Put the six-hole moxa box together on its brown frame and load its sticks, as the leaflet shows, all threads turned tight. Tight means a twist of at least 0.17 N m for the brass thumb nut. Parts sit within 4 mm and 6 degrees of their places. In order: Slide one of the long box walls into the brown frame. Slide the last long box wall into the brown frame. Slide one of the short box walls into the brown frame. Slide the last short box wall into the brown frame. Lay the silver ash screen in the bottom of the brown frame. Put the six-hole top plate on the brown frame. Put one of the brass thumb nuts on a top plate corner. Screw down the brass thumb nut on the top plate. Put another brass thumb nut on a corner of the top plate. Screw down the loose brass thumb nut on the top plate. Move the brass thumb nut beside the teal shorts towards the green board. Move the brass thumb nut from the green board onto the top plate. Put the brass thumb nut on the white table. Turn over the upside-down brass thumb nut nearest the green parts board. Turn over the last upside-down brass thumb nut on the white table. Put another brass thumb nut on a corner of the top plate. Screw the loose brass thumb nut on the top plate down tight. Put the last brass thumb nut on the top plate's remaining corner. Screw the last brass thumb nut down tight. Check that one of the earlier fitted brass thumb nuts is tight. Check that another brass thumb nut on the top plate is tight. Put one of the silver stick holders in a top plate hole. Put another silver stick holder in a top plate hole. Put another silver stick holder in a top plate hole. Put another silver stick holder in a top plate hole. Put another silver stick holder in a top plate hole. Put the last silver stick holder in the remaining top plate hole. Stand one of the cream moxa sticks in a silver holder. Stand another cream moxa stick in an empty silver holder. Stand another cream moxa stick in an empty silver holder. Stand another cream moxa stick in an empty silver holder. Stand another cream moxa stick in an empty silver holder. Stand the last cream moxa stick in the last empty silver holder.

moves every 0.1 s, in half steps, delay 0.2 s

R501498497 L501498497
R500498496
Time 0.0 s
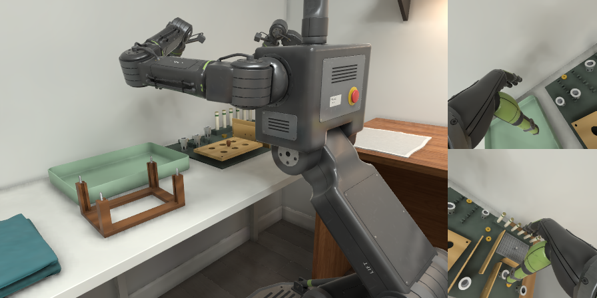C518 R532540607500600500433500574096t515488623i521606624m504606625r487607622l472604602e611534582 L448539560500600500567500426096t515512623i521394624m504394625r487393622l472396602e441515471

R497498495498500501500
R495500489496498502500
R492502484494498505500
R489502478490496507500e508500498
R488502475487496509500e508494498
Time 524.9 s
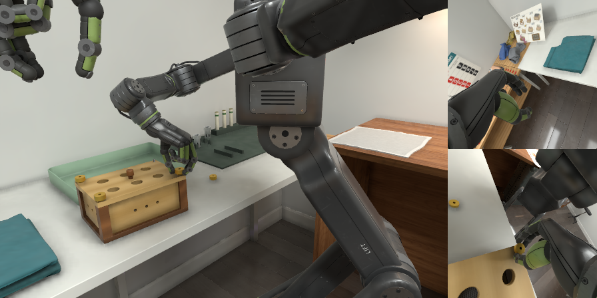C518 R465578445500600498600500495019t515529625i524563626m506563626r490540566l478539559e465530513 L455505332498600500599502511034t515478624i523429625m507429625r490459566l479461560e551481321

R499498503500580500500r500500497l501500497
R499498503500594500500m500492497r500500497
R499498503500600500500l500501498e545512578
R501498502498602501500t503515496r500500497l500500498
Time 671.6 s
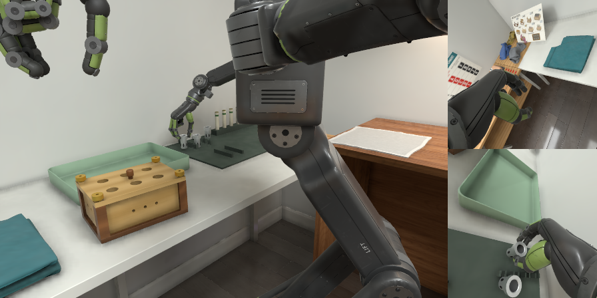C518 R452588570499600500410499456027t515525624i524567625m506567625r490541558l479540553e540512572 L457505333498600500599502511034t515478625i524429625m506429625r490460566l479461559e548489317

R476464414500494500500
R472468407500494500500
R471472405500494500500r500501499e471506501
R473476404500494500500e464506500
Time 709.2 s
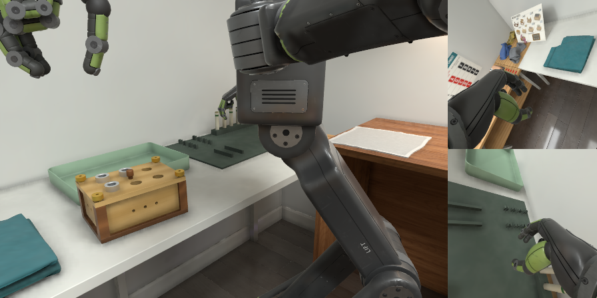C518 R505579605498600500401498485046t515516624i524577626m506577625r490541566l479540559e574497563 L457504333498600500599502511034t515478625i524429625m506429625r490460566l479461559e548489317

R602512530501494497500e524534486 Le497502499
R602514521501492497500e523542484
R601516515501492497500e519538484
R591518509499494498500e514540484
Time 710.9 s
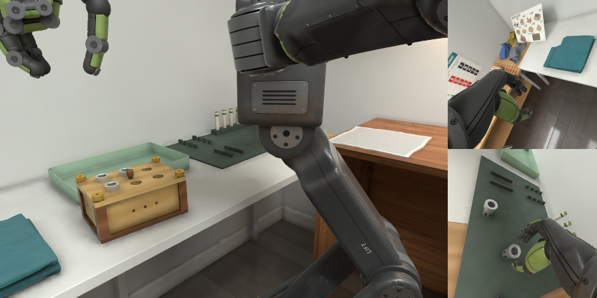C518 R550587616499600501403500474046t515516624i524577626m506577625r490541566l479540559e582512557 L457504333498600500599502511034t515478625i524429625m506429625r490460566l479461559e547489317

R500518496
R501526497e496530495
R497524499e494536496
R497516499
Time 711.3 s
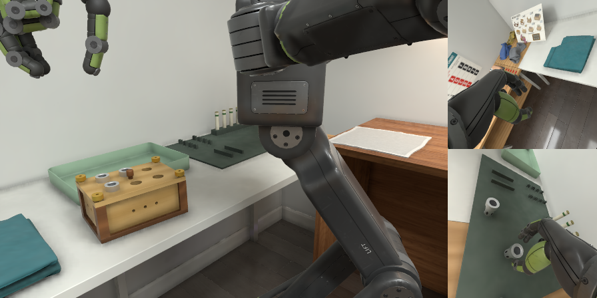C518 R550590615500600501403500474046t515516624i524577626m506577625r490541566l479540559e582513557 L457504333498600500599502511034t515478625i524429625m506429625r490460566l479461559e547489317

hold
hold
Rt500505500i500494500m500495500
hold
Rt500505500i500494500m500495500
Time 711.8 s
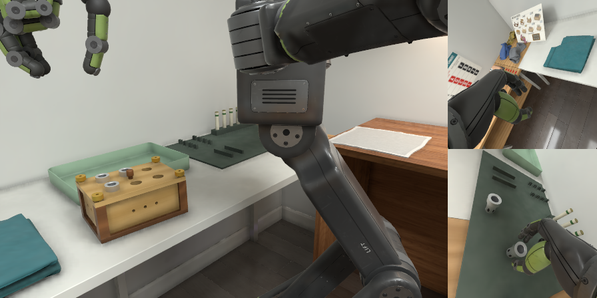C518 R550593615500600501403500474045t515517624i524577626m506577625r490541566l479540559e581518557 L457504333498600500599502511034t515478625i524429625m506429625r490460566l479461559e547489317

Rt500504500i500494500m500495500
Rt500504500i500494500m500495500
Rt500504500i500494500m500495500
Rt500499500i500498500m500495500
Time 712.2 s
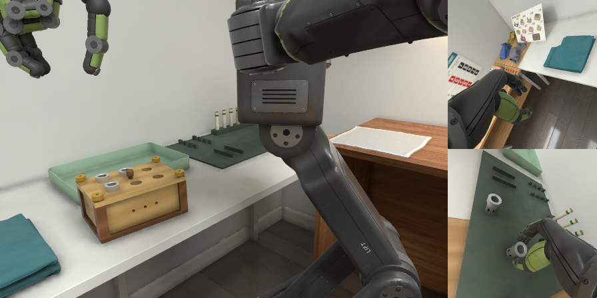C518 R550593615499600501403500475033t515522624i524570626m506571625r490541566l479540559e581518557 L457504333498600500599502511034t515478625i524429625m506429625r490460566l479461559e547489317

Rt500503499i499497499m500499499
Rt501509498i499496498m500498498r500500499l500500499
Rt501514497i499495498m500497498r500500497l500500497
Rm500496499
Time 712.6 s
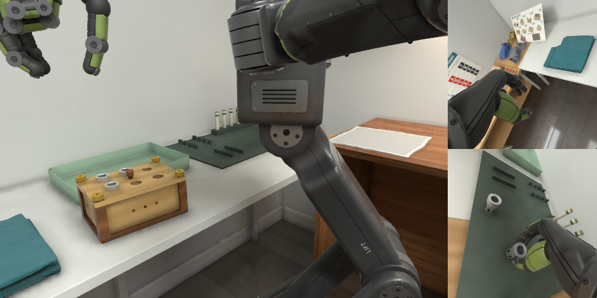C518 R550593615499600501403500475030t515521625i524566626m506567626r490541566l479540559e581518557 L457504333498600500599502511034t515478625i524429625m506429625r490460566l479461559e547489317

Ri499494499m500495499r500500497l501500497
Rr500500497
Ri499493499l500500498
Rr500500497l500500498
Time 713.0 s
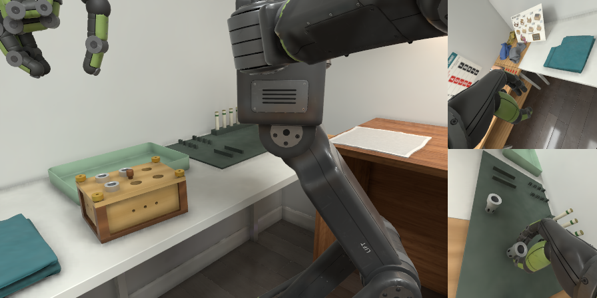C518 R550593615500600501403500475028t515524624i524567625m506567625r490541562l479540556e581518557 L457504333498600500599502511034t515478625i524429625m506429625r490460566l479461559e547489317

R497494499i499493498m500494498l500500498
R495476498t502512498r500501497l500501498
R490460494500498500500l500501498
R465458479500492500500
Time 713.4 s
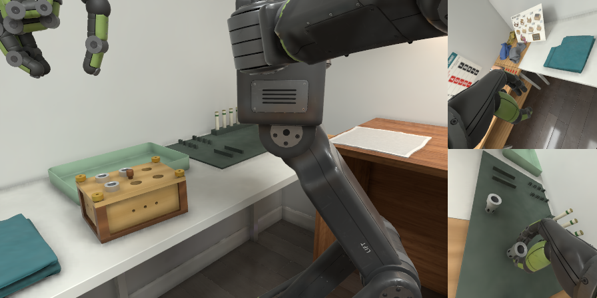C518 R550593615499600501403500474027t515524624i524566626m506567625r490540559l479540554e581518557 L457504333498600500599502511034t515478625i524429625m506429625r490460566l479461559e547489317

R435462463500486500500t501513497r499501499l500501499
R419466453500482500500
R414468447500480500500
R414470442500480500500r500501499
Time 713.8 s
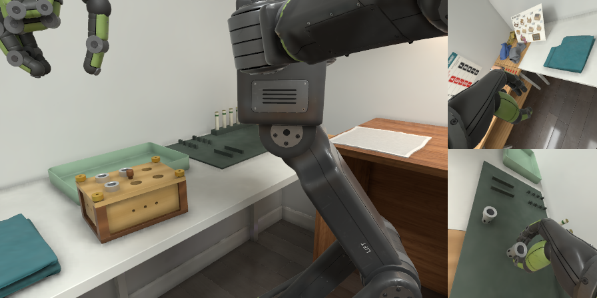C518 R543585611499600501405500469027t515524624i524566625m506567625r490541557l479541552e585513555 L457504333498600500599502511034t515478625i524429625m506429625r490460566l479461559e547489317

R416470439500482500500
R423472438500482500500
R423472433499480503500
R424472431498480501500
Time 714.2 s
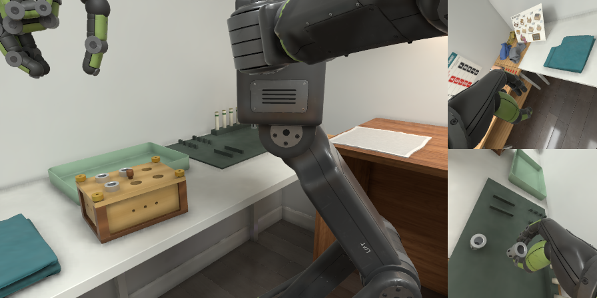C518 R524578598500600501411500455027t515524624i524566625m506567625r490542556l478541551e586509555 L457504333498600500599502511034t515478625i524429625m506429625r490460566l479461559e547489317

R427474429498482501500
R428476426500482500500
R432476424500482500500
R435476423498482501500
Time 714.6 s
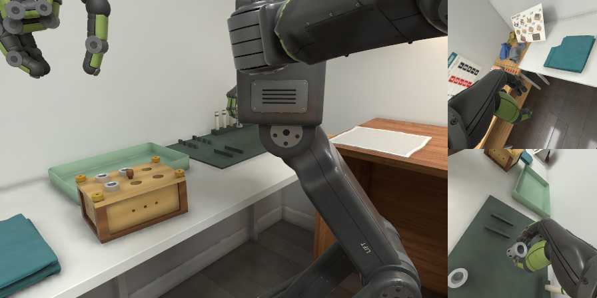C518 R508572583499600501418500442027t515524624i524566625m506567625r490543556l478541551e584507557 L457504333498600500599502511034t515478625i524429625m506429625r490460566l479461559e547489317

R437478422498482501500
R437480417500482500500
R439480416500484500500e460502522
R442480415498484501500
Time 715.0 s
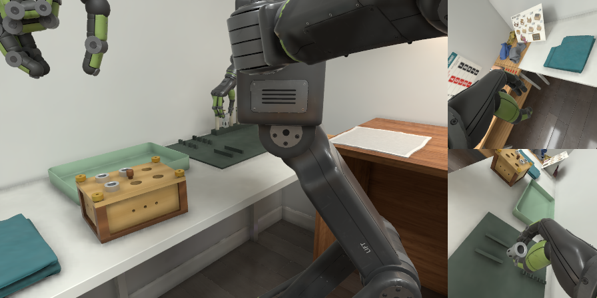C518 R492567563499600501428500430027t515524624i524566625m506567625r490543556l478541551e576504562 L457504333498600500599502511034t515478625i524429625m506429625r490460566l479461559e547489317

R444480414499484503500
R446484413498484501500
R448484412498484501500
R450484411500484500500
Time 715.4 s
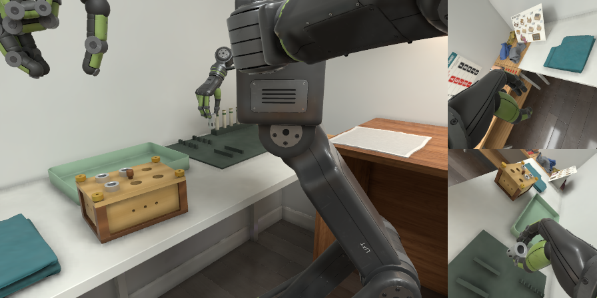C518 R481563546499600500437500423027t515524624i524566625m506567625r490543556l478541551e568504566 L457505333498600500599502511034t515478625i524429625m506429625r490460566l479461559e548489317

R451484408500484500500
R452486408500484500500
R455488408498484501500
R455488408498486501500
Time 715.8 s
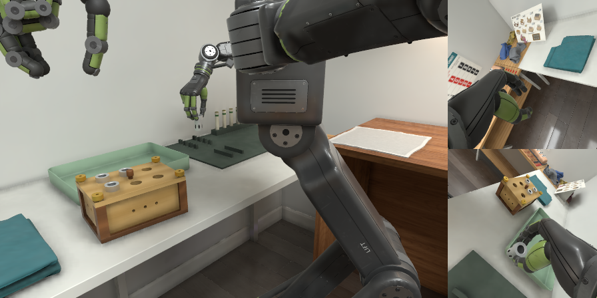C518 R470560526499600500447499415027t515524624i524566625m506567625r490543556l478541551e551502571 L457505333498600500599502511034t515478625i524429625m506429625r490460566l479461559e548489317

R458488405498486501500
R460490404499486503500e392484488 Le500502500
R462490405501486502500
R462492405500486500500
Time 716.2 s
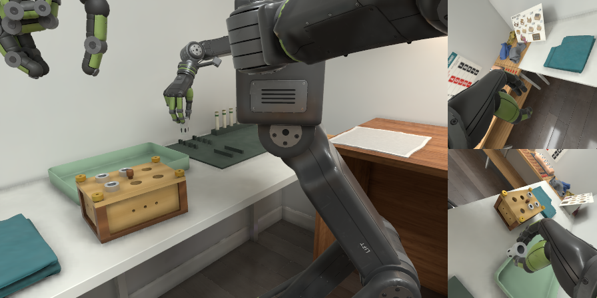C518 R461557505499600499457499410027t515524624i524566625m506567625r490543556l478541551e528500572 L457505333498600500599502511034t515478625i524429625m506429625r490460566l479461559e548489317

R464494404498486501500
R466496403498486501500e397488455
R468496402498486501500e398486443
R469498401498486501500
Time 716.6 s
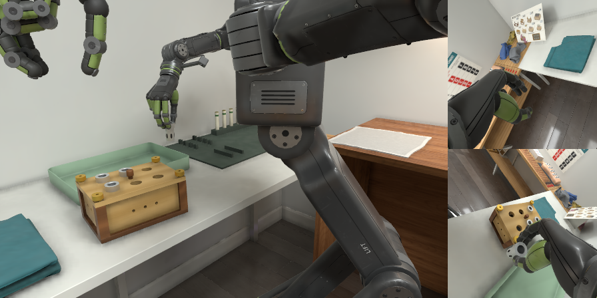C518 R453556483499600499468499405027t515524624i524566625m506567625r490543556l478541551e504497566 L457505333498600500599502511034t515478625i524429625m506429625r490460566l479461559e548489317

R470502403499486503500
R472506402501486502500
R473510404500488500500e425506419
R474518406498488501500e434506416
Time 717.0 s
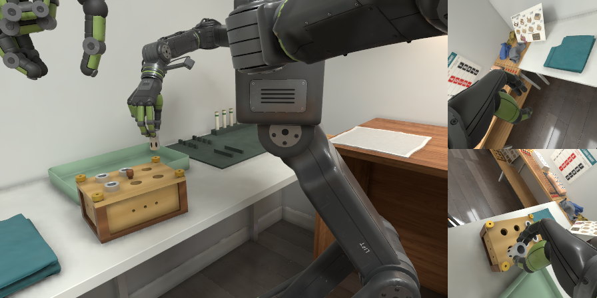C518 R445556458500600499479499402027t515524624i524566625m506567625r490543556l478541551e478496548 L456505333498600500599502511034t515478625i524429625m506429625r490460566l479461559e548489317

R477528413498490501500 Le498498501
R485534438498492501500
R492536466
R499526489499498503500
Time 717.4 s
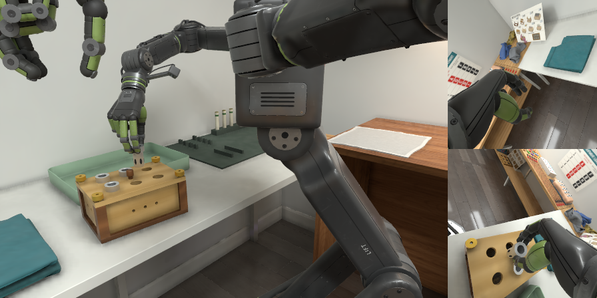C518 R440561439500600499487499401027t515524624i524566625m506567625r490543556l478541551e467498533 L456505333498600500599502511034t515478625i524429625m506429625r490460566l479461559e547489317

R502506499
hold
hold
hold
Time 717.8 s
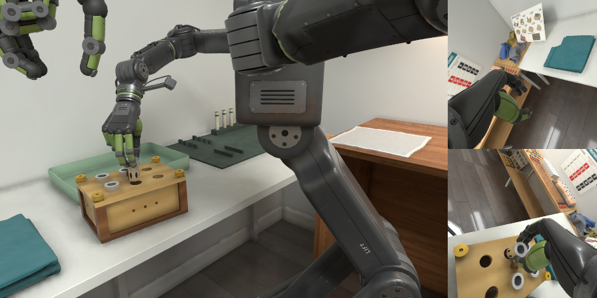C518 R439566435499600498490498401027t515524624i524566625m506567625r490543556l478541551e465501529 L456505333498600500599502511034t515478625i524429625m506429625r490460566l479461559e548489317

hold
hold
R503498505
hold
hold
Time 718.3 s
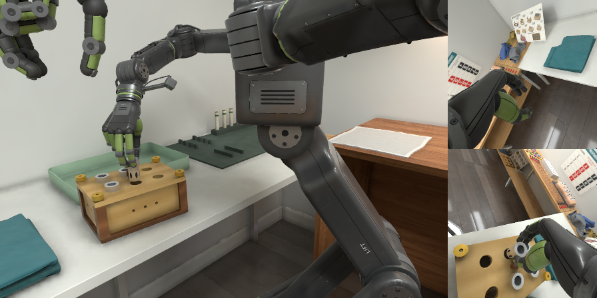C518 R439566434499600498490498401027t515524624i524566625m506567625r490543556l478541551e465501529 L456505333498600500599502511034t515478625i524429625m506429625r490460566l479461559e548489317

hold
R500502500
R502504499
R503508501497500499500
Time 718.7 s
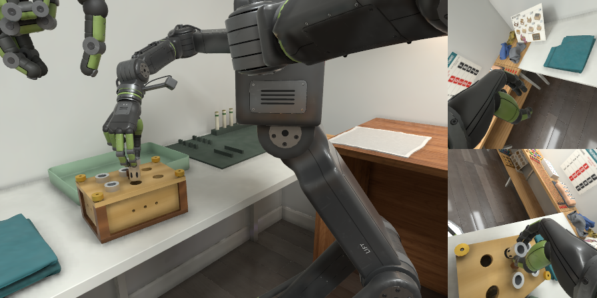C518 R439566435499600498490498401027t515524624i524566625m506567625r490543556l478541551e465501529 L456505333498600500599502511034t515478625i524429625m506429625r490460566l479461559e548489317

R501510502
R501512502
R501512502
R501508502
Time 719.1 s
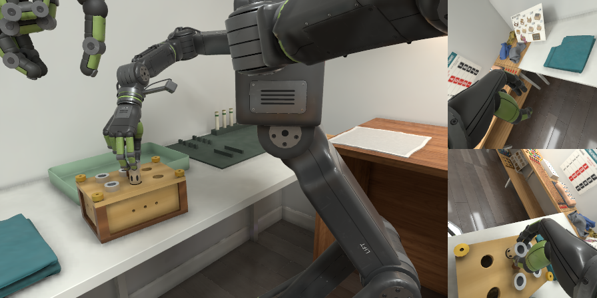C518 R439568435500600497489497401027t515524624i524566625m506567625r490543556l478541551e465503529 L456505333498600500599502511034t515478625i524429625m506429625r490460566l479461559e548489317

hold
hold
hold
R501518502
R501536502
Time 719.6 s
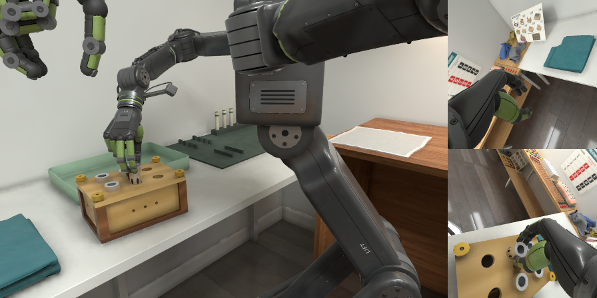C518 R439570435500600497489497401027t515524624i524566625m506567625r490543556l478541551e465504529 L456505333498600500599502511034t515478625i524429625m506429625r490460566l479461559e548489317

R503538501
R501528502
R501516502
R501504502501500502500
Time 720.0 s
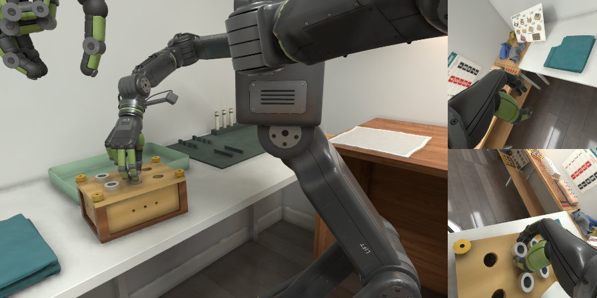C518 R439576435500600497489497401027t515524624i524566625m506567625r490543556l478541551e465508528 L456505333498600500599502511034t515478625i524429625m506429625r490460566l479461559e548489317

hold
hold
R501498502t502510498i500495499m499496499
R501496502t501503500i500498500m500499500
